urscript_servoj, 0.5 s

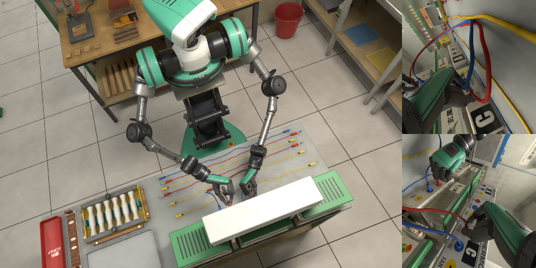R joints 53 33 -46 88 58 -37 -80, 670 -88 239, 91 -3 -41, 0 100 -6, 0, tips 17 38 124, 17 55 125, 6 44 66, -10 42 58, -22 41 53. L joints 50 27 -70 71 38 -8 -60, 648 38 47, 91 2 -41, 0 100 5, 0, tips 16 -37 125, 16 -52 126, 6 -44 65, -10 -41 58, -22 -41 53. Torso joints 335. Base. Camera 927 -148 1370, -46 4 -88, 33 94 -12
servoj([0.9196, 0.5715, -0.8042, 1.5314, 1.0040, -0.6462, -1.3917]) # right
rq_move(255) # right
set_thumb([0.017, 0.038, 0.124]) # right
set_index([0.017, 0.055, 0.125]) # right
set_middle([0.006, 0.044, 0.066]) # right
set_ring([-0.010, 0.042, 0.058]) # right
set_little([-0.022, 0.041, 0.053]) # right
servoj([0.8649, 0.4708, -1.2236, 1.2357, 0.6634, -0.1348, -1.0426]) # left
rq_move(255) # left
set_thumb([0.016, -0.037, 0.125]) # left
set_index([0.016, -0.052, 0.126]) # left
set_middle([0.006, -0.044, 0.065]) # left
set_ring([-0.010, -0.041, 0.058]) # left
set_little([-0.022, -0.041, 0.053]) # left
set_torso([0.335])
set_base([0.000, 0.000, 0.0000])

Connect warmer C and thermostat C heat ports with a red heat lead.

servoj([0.9099, 0.5813, -0.7996, 1.5495, 0.9891, -0.6453, -1.3773]) # right
rq_move(254) # right
set_thumb([0.015, 0.043, 0.122]) # right
set_index([0.018, 0.049, 0.123]) # right
set_middle([0.006, 0.044, 0.067]) # right
set_ring([-0.010, 0.041, 0.060]) # right
set_little([-0.022, 0.040, 0.054]) # right
servoj([0.8393, 0.4797, -1.1893, 1.2594, 0.6360, -0.1469, -1.0445]) # left
set_thumb([0.016, -0.051, 0.120]) # left
set_index([0.019, -0.037, 0.120]) # left
set_ring([-0.011, -0.042, 0.057]) # left
set_little([-0.021, -0.040, 0.053]) # left
set_base([0.000, 0.000, 0.0001])
